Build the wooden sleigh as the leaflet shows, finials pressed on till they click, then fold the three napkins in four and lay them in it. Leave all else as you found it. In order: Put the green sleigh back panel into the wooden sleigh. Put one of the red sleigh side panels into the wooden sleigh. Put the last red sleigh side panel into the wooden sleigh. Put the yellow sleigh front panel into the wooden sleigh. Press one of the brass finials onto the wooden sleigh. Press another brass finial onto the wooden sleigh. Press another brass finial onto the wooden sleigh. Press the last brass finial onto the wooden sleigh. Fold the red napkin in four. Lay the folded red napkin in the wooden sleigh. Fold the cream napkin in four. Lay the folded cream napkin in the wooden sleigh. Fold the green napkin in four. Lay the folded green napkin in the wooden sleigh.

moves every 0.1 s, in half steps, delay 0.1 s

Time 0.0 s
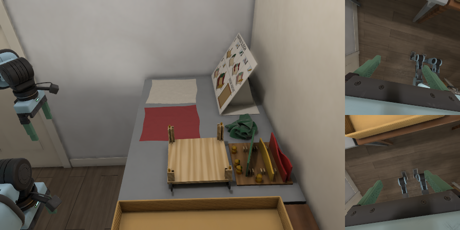C535 R402652346500600500500500400110e397607270 L375631432501600500499500400110e310592471

hold
R500494500 L500494500
R500482500e503506503 L500482500e499486501
R500466500e503502506 L497466500e499470501
R500454500e500488506 L497454500e497458500
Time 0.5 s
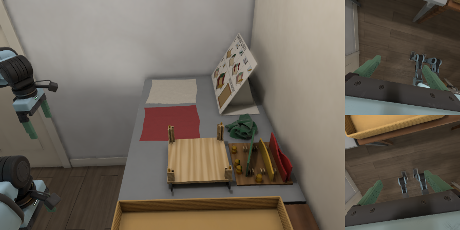C535 R402648347500600500500500400110e397607270 L375627432501600500499500400110e309589471

R499450499499500499500e497478506 L500452500e497456497
R499456499e497478506 L500456500e497460497
R500464500e497478503 L500464500e497464500
R501466501e497476503 L500466500e499464501
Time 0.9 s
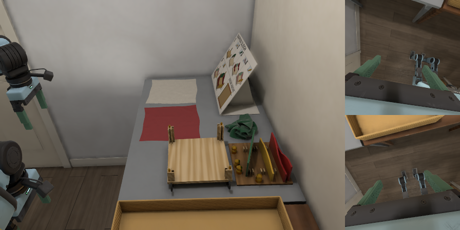C535 R402638346501600500500500400110e397602272 L374618432501600501499501400110e309580470

R501462501e497474503 L503462500e497462500
R500464500e497476503 L501464499e499462499
R500468500e496476501 L500466500e497464500
R500468500e496476501 L500466500e499464501
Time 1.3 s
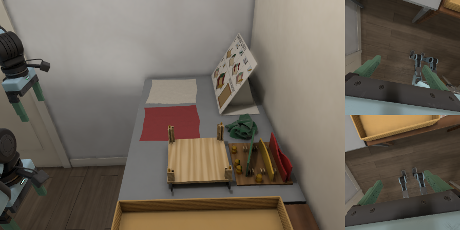C535 R402630346501600500500500400110e396597272 L374610432501600500499500400110e309572470

R500474500e497480500 L501472501e500466503
R500488500501500501500e500492500 Le501478504
Re501502501 L503498500
hold
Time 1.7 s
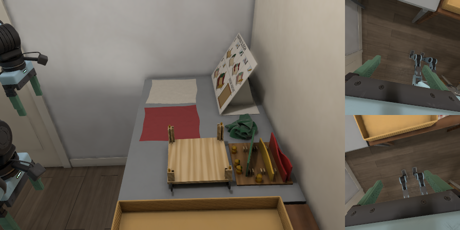C535 R402627347500600500500500400110e396594272 L375606432501600501499501400110e309567470

L500498500
hold
hold
R501500496500504500500
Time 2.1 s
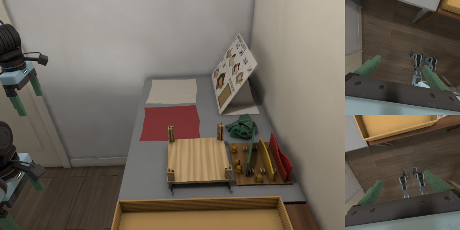C535 R402627347500600500500500400110e396595272 L375606432501600501499501400110e309567470

R501502487500512500493e498490487
R500504477500522500500e495476473
R501504470500528500488e492468462
R501506465500534500500e490466456
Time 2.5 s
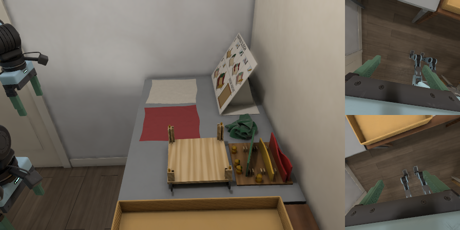C535 R403628342500600500486500401097e395591267 L375606432501600500499500400110e309566471

R501504462500536500495e488468455
R502504460500536500500e490478459
R502506460500536500494
R504508462500538500500
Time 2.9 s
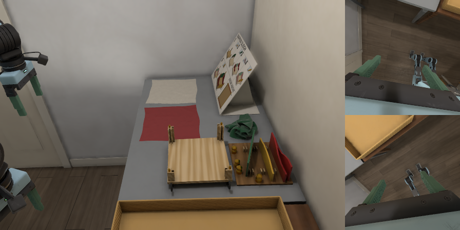C535 R403629334501600500460500409086e393586258 L375606432501600500499500400110e309567470

R502506463499538501495
R501506462499536501500
R501506462500536500494
R501506462500538500500
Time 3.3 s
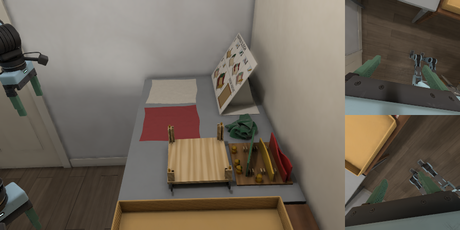C535 R403631326500600500436500423075e391587250 L375606432501600500499500400110e309567470

R502506460500538500494
R502506460500536500500
R501508462500536500495
R501508462500538500500e484494465
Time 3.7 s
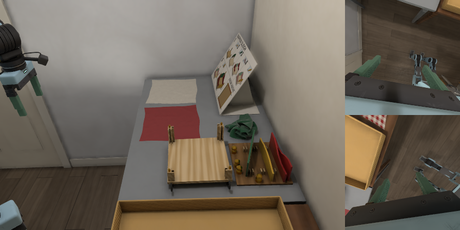C535 R404632317500600500417500444064e388587242 L375606432501600500499500400110e309567470

R501506462500536500494
R502504460500536500500
R502506460499536501495
R504508462499538501500
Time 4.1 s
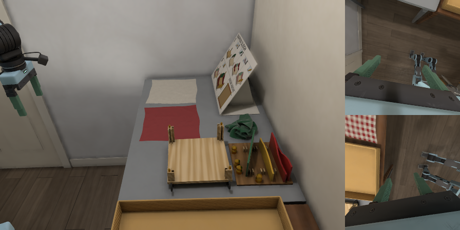C535 R404633309500600500405500469053e385587234 L375606432501600500499500400110e309567470

R502508463500538500494
R501506462500536500500
R501506462500536500495
R501506462500536500500
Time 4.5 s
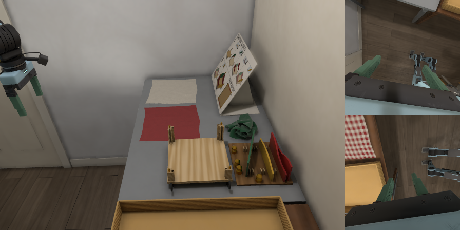C535 R405635301500600500400500496042e381588227 L375606432501600500499500400110e309567470

R501506465500534500500
R502504472500526500500
R503504480500518500500e487496485
R501502490497510500500
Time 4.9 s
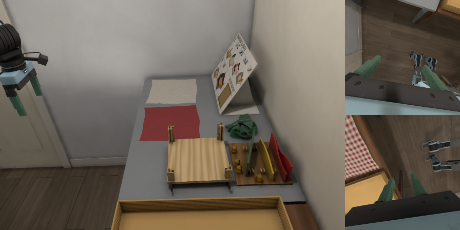C535 R405636295500600500401500516042e378589222 L375606432501600500499500400110e309567470

R500500497497504500497
R500500500500500500497
R500500500
hold
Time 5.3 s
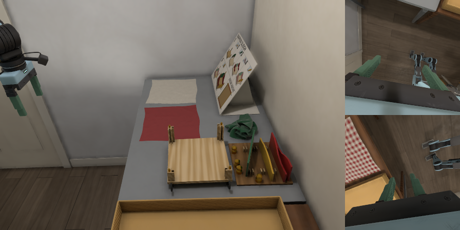C535 R405636294500600500402500518039e377588222 L375606432501600500499500400110e309567470

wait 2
L500502500
L503504497497502500500
L507508496493502499500
L511514494490504496500
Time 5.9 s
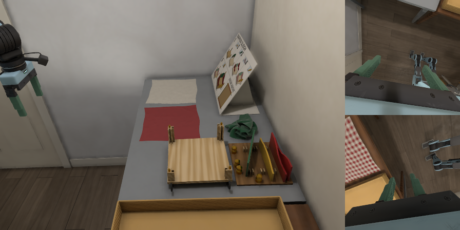C535 R405636294500600500402500518039e377588222 L375607432501600499499499400110e310568471

L517520491486506495500e504522513
L520524488483508495500e504524513
L525528486479508493500e507532515
L529532481476510490500e509544520
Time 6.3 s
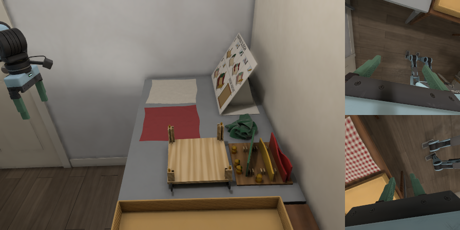C535 R405636294500600500402500518039e377588222 L379611430504599488494488401110e311574474

L532534476473512488500e514550520
L535538470470512488500e514554520
L541540464467512488500e520560520
L543540458466512483500e521566518
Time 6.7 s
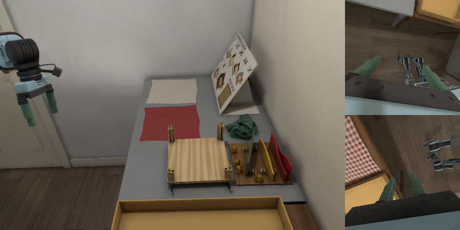C535 R405636294500600500402500518039e377588222 L386619424510594467484469406110e315585478

L545538454464512482500e523574517
L545532448464510482500
L545524448464506485500
L543510450466500486500
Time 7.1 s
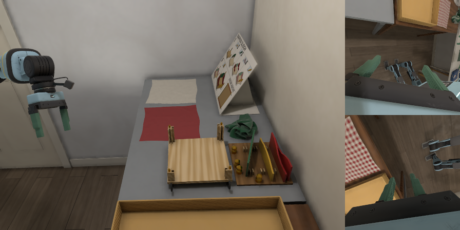C535 R405636294500600500402500518039e377588222 L396627414517580443471448419110e321601481

L540494453469494492500e534578500
L536482454470490499500e544586492
L533476454472490506500e554580485
L526482453478494512500e559566479
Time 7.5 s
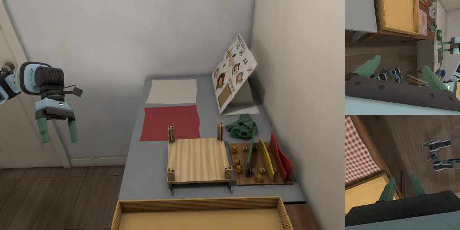C535 R405636294500600500402500518039e377588222 L404625404523564427472432432110e330618479

L516494449485500516500e556548479
L506504448493504518500e556528479
L501508448499508518500e558516478
L499508446503510517500e559508477
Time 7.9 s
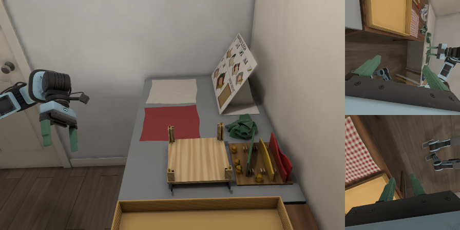C535 R405636294500600500402500518039e377588222 L407625393515559421481423439110e343626475

L498506445506510517500e560498475
L495506445510510515500e559494474
L492506445513510515500e562484471
L491506446516510513500e560476469
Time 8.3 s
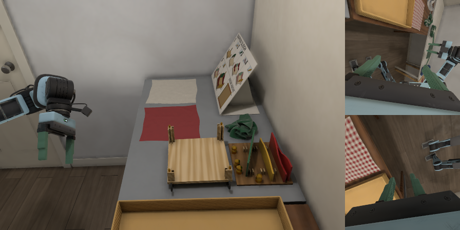C535 R405636294500600500402500518039e377588222 L406626381502564424486424436110e356624469

L491506449520508511500e559470468
L492504453521508510500e557464464
L492506459523506508500e552460464
L491506466527504507500e546454467
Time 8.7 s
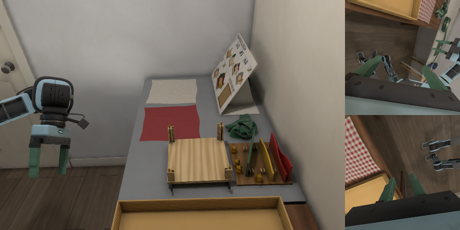C535 R405636294500600500402500518039e377588222 L405627370491575434488433426110e368617461

L491508472528504505500e542450468
L493506476528502502500e536448468
L497506480528500500500e531446468
L498504487530498498500e526440467
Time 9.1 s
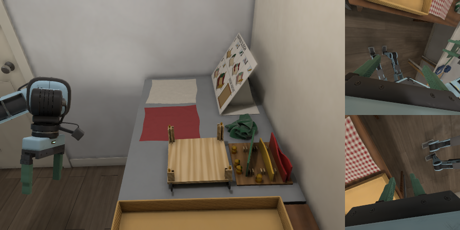C535 R405636294500600500402500518039e377588222 L403629364487586451488450414110e376606454

L500506494530496498500e522444469
L501504499528496497500e518448467
L503502500527494495500e515448467
L504500504525494494500e508448474
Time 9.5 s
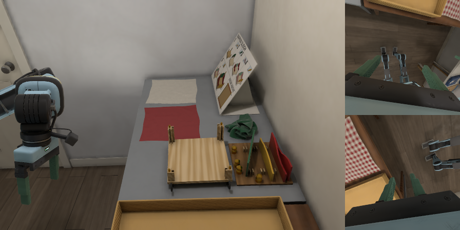C535 R405636294500600500402500518039e377588222 L403630363490595470490469405110e380594448

L506502508525494494500e507452473
L506498508523492494500e504456476
L506498508520492494500e503462477
L507496510517494494500e500466483
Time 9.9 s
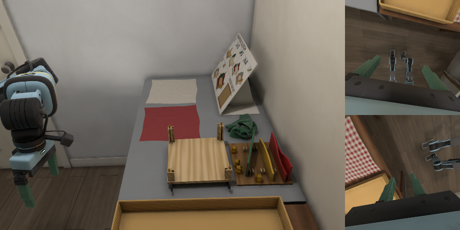C535 R405636294500600500402500518039e377588222 L404630364495599487494487401110e381585443

L507496510515494496500e498468484
L506496508513494496500e498474487
L503498506510496496500e498482490
L501498504506498497500
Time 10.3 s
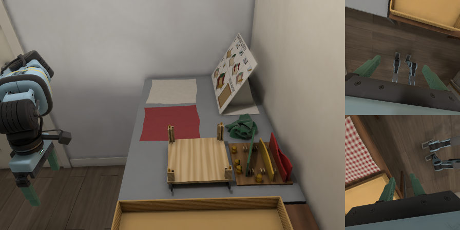C535 R405636294500600500402500518039e377588222 L406629366499600498498498400110e381579440

L501500504504500499500
hold
hold
hold
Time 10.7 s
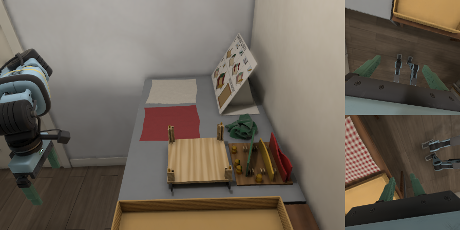C535 R405636294500600500402500518039e377588222 L406629367500600500499500400110e381579439

B500501500
B501503500
L500500500 B502505500
B504508500
B505510500
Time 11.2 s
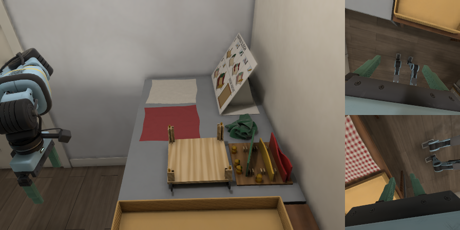C535 R406636296500600500402500518039e378588224 L407629369500600500499500400110e382579441

B505512500
B506514500
B507516500
B508518500
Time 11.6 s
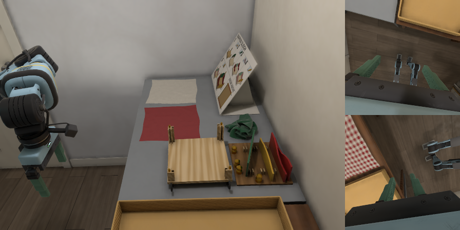C535 R408636302500600500402500518039e381588230 L409629374500600500499500400110e384579447

B509521500
B510523500
B511525500
B511526500
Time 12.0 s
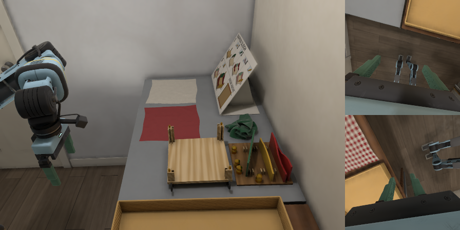C535 R413636312500600500402500518039e385588240 L414629384500600500499500400110e389579457

B512527500
B513529500
B513531500
B514533500
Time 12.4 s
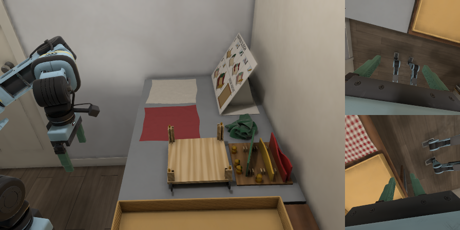C535 R418636324500600500402500518039e391588252 L419629396500600500499500400110e394579469

B515534501
B515535501
B515536500
B516538500
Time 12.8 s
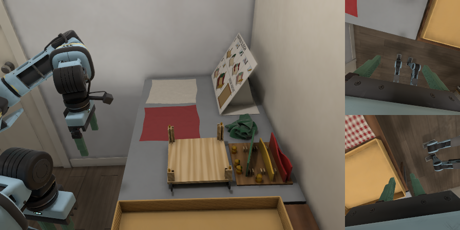C535 R425636339500600500402500518039e397588267 L426629412500600500499500400110e401579484

B517539500
B517539500
B517539500
B517540500
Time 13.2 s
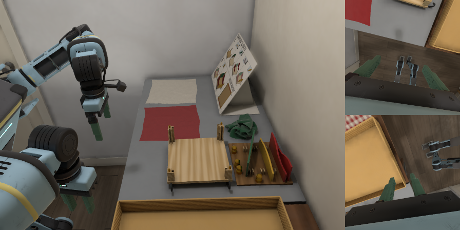C535 R432636356500600500402500518039e405588284 L433629428500600500499500400110e408579501

B518540500
B518541500
B518541500
B518541500
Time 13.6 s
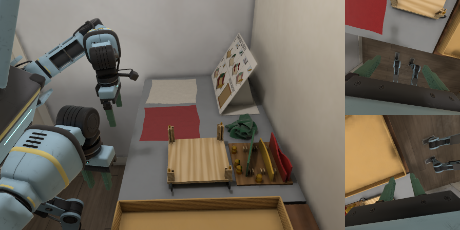C535 R440636373500600500402500518039e413588301 L441629446500600500499500400110e416579518

B518541500
B517541500
B517540500
B517540501
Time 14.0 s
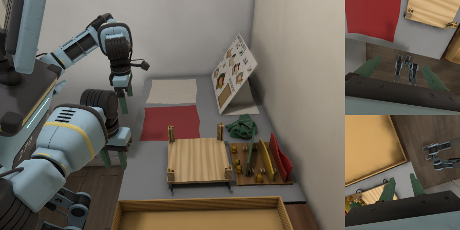C535 R448636391500600500402500518039e420588319 L448629463500600500499500400110e423579536

B517539501
B517538500
B517538500
B516537500
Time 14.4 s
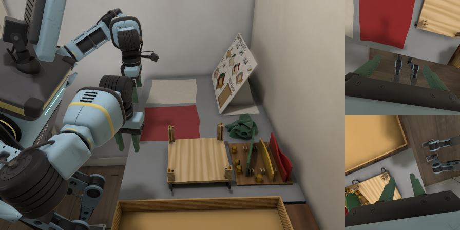C535 R455636408500600500402500518039e428588336 L456629480500600500499500400110e431579553

B515535500
B514534500
B514533500
B514531500
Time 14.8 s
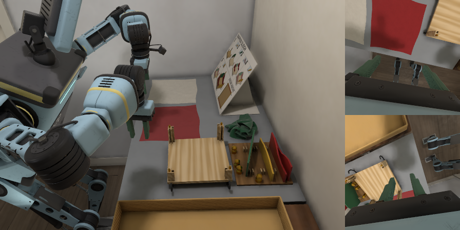C535 R462636422500600500402500518039e434588350 L462629495500600500499500400110e437579568

B513530500
B512528500
B512527500
B511525500
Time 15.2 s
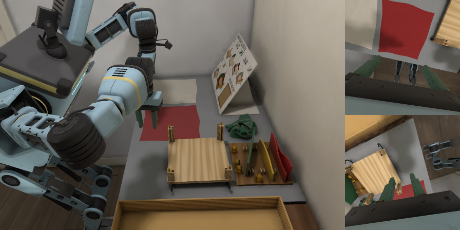C535 R467636435500600500402500518039e440588363 L468629507500600500499500400110e443579580

B510523500
B509521500
B508519500
B507517500
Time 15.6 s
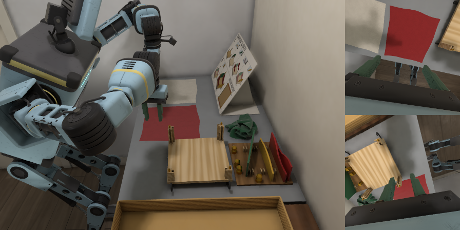C535 R471636444500600500402500518039e444588372 L472629516500600500499500400110e447579589

B506514500
B505512500
B505510500
B504508500
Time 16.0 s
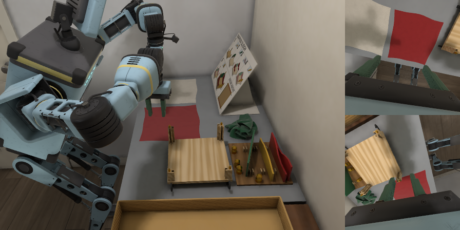C535 R474636449500600500402500518039e446588377 L474629522500600500499500400110e449579594

B503506500
B501504500
B501502500
B508500500
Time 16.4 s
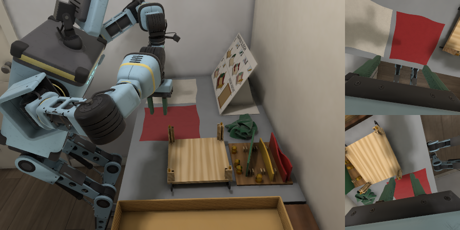C535 R475636451500600500402500518039e447588379 L475629524500600500499500400110e450579596

B521500500
B536500501
B548500501
B557500500
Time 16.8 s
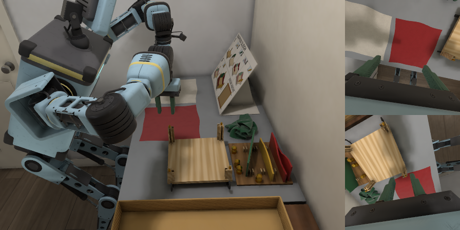C535 R488636451500600500402500517039e461588379 L488629524500600500499500400110e463579596

B561500500
B562500500
B558500500
B552500500
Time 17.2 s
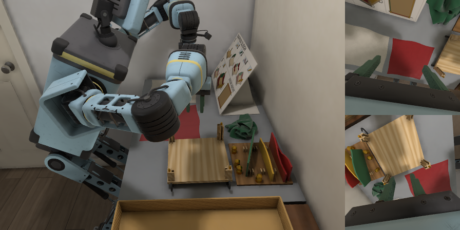C535 R515636451500600500402500517039e487588379 L515629524500600500499500400110e489579596

B543500500
B531500500
B516500500
hold
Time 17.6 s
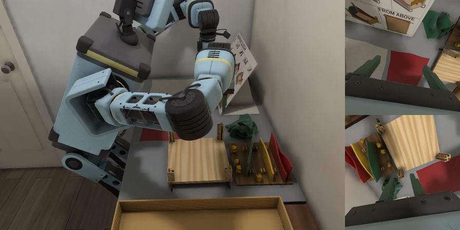C535 R529637451499600500402499517039e501588379 L530629523499600500499500400110e504579596

hold
hold
hold
hold
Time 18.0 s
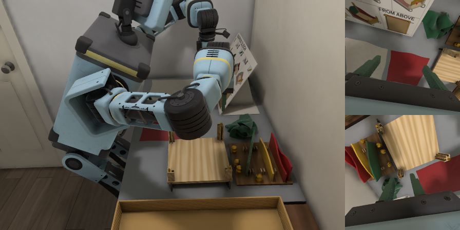C535 R528636451500600500402500517039e501588379 L528629523500600500499500400110e503579596

hold
hold
R511504497500502500500
R527508495500504500497
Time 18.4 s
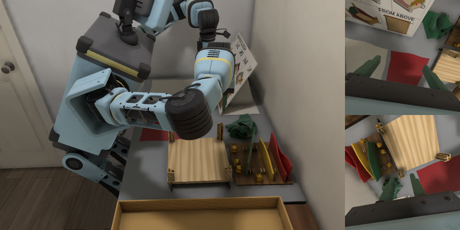C535 R529636451500600500402500518039e501588379 L528629524500600500499500400110e503579596

R544514492500508500500
R556520488500510500496
R566524486500510500500
R569524486500512500497
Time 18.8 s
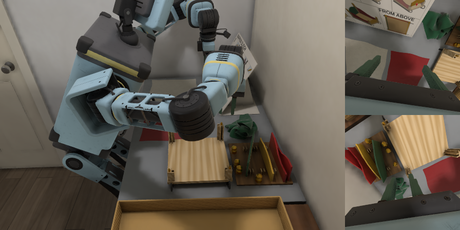C535 R540640449499600500403499524032e503591381 L528629523500600500499500400110e503579596

R569524486500512500500
R569524486500512497497
R566530486500510497500e516512521
R559538488499510499500e514514520
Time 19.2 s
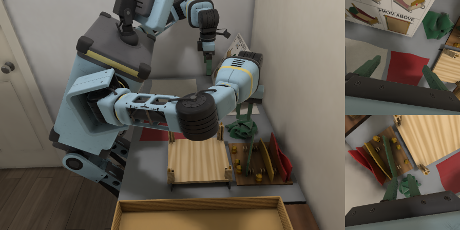C535 R555646446500600500405500533026e507595385 L528629524500600500499500400110e503579596

R542550494e514518517
R527558498
R514550500501500499500
R508534500
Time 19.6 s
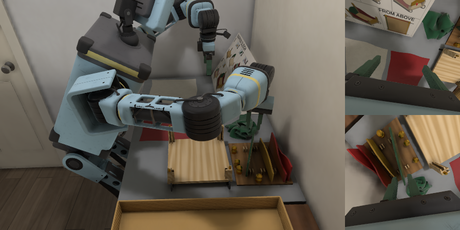C535 R562656445500600500406500535026e509599388 L529629524500600500499500400110e503579596

R501518499
R500506500
hold
hold
R500508500
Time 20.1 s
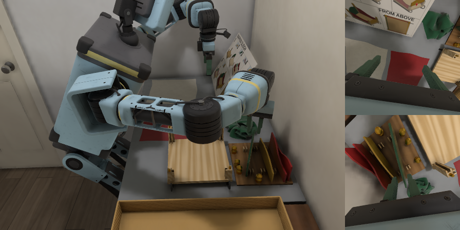C535 R562659445500600500406500535026e509601388 L528629524500600500499500400110e503579596

R500516500
R500526500
R500532500
R500540500
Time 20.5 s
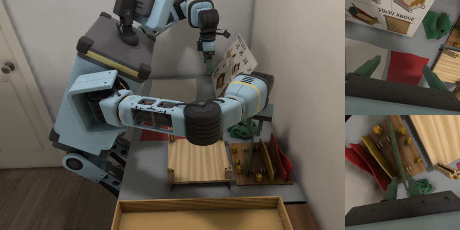C535 R562664445500600500406500535026e510603388 L528629524500600500499500400110e503579596

R500542500
R500540500
R500536500
R500528500
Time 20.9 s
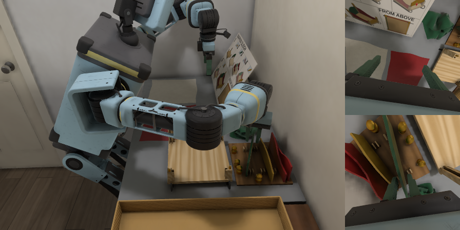C535 R562672445500600500406500535026e510607389 L529629523500600500499500400110e503579596

R500520500
R500510500
hold
R500500500
